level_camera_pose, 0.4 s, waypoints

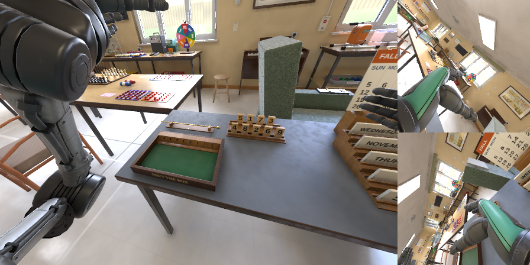R 337 121 211, -88 -17 44, 42 14 90, 96, tips 15 -12 123, 21 106 124, 4 106 125, -13 107 122, -28 104 102. L -108 -46 319, 52 -8 85, 84 19 -50, 96, tips 15 12 123, 21 -106 124, 4 -106 125, -13 -107 122, -28 -104 102. Base. Head 11 20. Camera 406, -4 61 79, 100 6 0
R584530303412483544542514590096t500500500i500500500m500500500r500500500l500500500 L473488330552492585584519450096t500500500i500500500m500500500r500500500l500500500 B500500500 E500500

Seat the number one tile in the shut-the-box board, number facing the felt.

R583530303412484544542514589096 L471489331552492585584519450096 B532578501
